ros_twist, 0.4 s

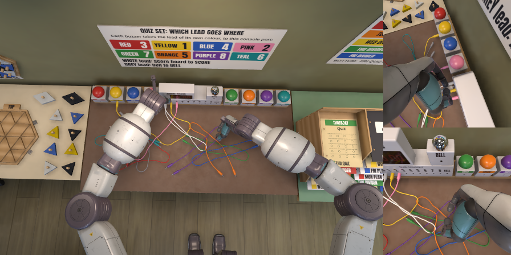R 770 15 97, -40 48 -78, 78 -26 -57, 10, tips 24 37 133, 26 80 136, 9 54 92. L 915 281 139, 30 -54 -79, 8 -81 58, 0, tips 25 -42 133, 27 -68 136, 9 -56 78. Base. Camera 550 147 1236, 22 0 -98, 3 -100 1

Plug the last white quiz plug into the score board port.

right_twist: {linear: {x: 0.000, y: 0.000, z: 0.000}, angular: {x: 0.00, y: 0.00, z: 0.00}}
right_gripper: {position: 0.010}
right_thumb: {thumb_x: 0.000, thumb_y: 0.000, thumb_z: 0.000}
right_index: {index_x: 0.000, index_y: 0.000, index_z: 0.000}
right_middle: {middle_x: 0.000, middle_y: 0.000, middle_z: 0.000}
left_twist: {linear: {x: 0.005, y: 0.000, z: -0.001}, angular: {x: 0.00, y: 0.00, z: 0.00}}
left_gripper: {position: 0.000}
left_thumb: {thumb_x: 0.003, thumb_y: -0.006, thumb_z: -0.001}
left_index: {index_x: 0.001, index_y: 0.007, index_z: -0.003}
left_middle: {middle_x: 0.000, middle_y: 0.000, middle_z: 0.000}
cmd_vel: {linear: {x: 0.000, y: 0.000}, angular: {z: 0.000}}
